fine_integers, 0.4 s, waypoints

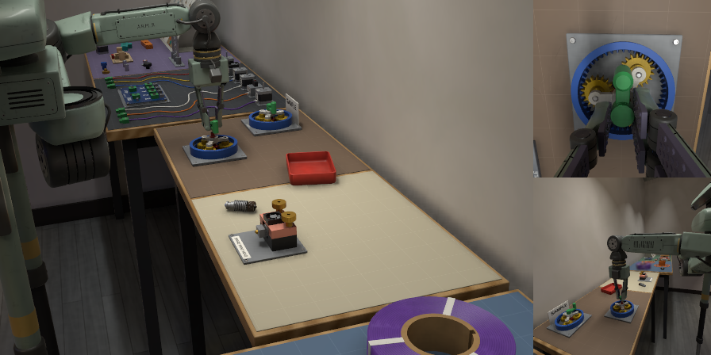R 548 316 86, 0 0 -100, -100 -2 0, 18. Base. Camera 248 -1211 592, 25 89 -39, 96 -29 -4
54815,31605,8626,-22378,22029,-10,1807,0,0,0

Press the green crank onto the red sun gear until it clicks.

54819,31689,7288,-22373,22037,-15,814,-19,-10,0
